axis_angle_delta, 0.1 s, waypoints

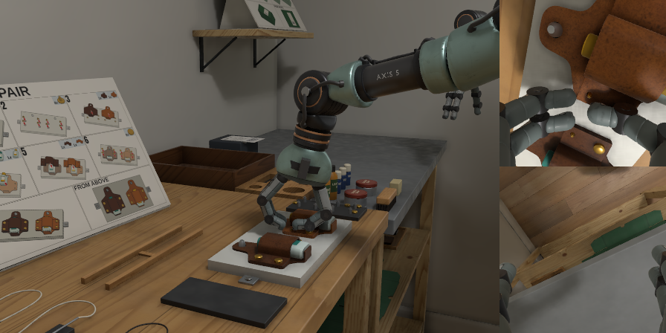R 543 -240 153, 0 0 -100, 0 100 0, 126, tips 0 -75 146, 12 74 147, -12 74 147. L 414 541 27, 16 15 -98, -72 -66 -22, 9, tips 0 13 127, 12 -14 131, -12 -14 131. Base. Camera -193 1120 326, 76 -62 -22, -63 -78 0

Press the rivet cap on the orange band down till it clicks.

right position: 0.4 0.4 0.0; rotation: -0.87 0.50 0.02 0.2
left position: -0.1 0.1 1.7; rotation: 0.66 -0.65 0.36 1.5; gripper: 1.8; thumb: 0.0 0.9 0.7; index: 0.0 0.0 0.0; middle: 0.0 0.1 0.0
base: 0.0 0.1 0.0
